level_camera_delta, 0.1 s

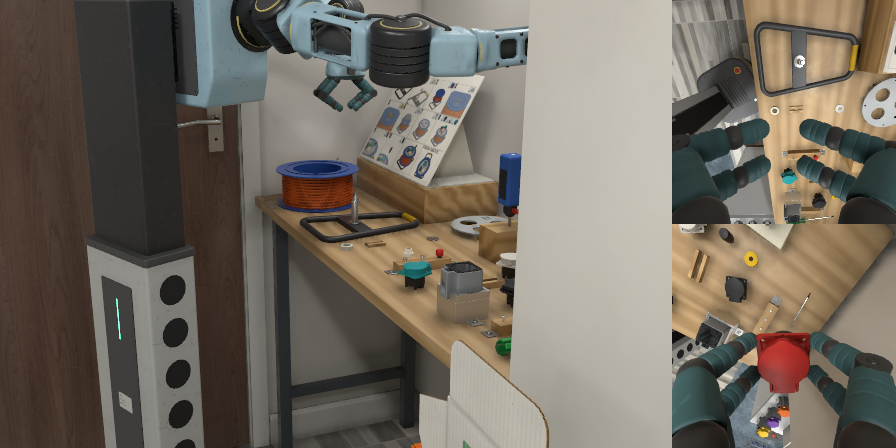R 393 307 1344, 1 100 -1, 81 -1 -59, 45, tips 19 -31 131, 19 30 131, -19 31 131, -19 -31 131. L 19 284 1896, 0 100 0, 95 0 30, 22, tips 19 19 109, 19 -19 109, -19 -19 109, -19 19 109. Base. Camera 575, 0 28 96, 100 1 0

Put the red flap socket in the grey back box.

R504503500500500501485t500506499i500488498m500488498r500512498 L505501500500500500501t500500500i500500500m500500500r500500500 B497503499
